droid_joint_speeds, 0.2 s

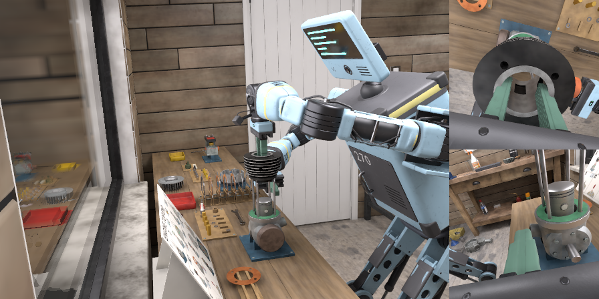R joints 50 71 -51 113 153 -48 77, 384 -193 157, 3 98 -18, 100 -3 0, 0. L joints 131 -1 -85 77 104 -97 -101, 464 -84 332, -1 -2 -100, -2 -100 2, 34. Torso joints 405. Base. Camera 840 1206 672, -18 -96 -23, -98 20 -6

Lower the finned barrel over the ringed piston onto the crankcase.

[0.01, 0.01, 0.01, 0.01, 0.00, 0.00, 0.01, 1.00, -0.07, 0.05, -0.15, 0.12, -0.04, 0.17, 0.03, 0.46, -0.005, 0.000, 0.000, 0.00]
